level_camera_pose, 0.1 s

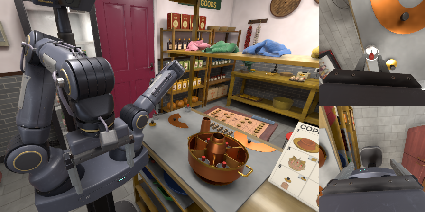R -124 285 270, 0 100 0, -79 0 -61, 110. L -28 517 1123, 0 100 0, 32 0 -95, 34. Base. Camera 1458, 0 40 92, 100 1 0
R469571317500600500421500439110 L493629531500600500532500405034 B500500500

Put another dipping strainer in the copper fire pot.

R469571318 L493633531
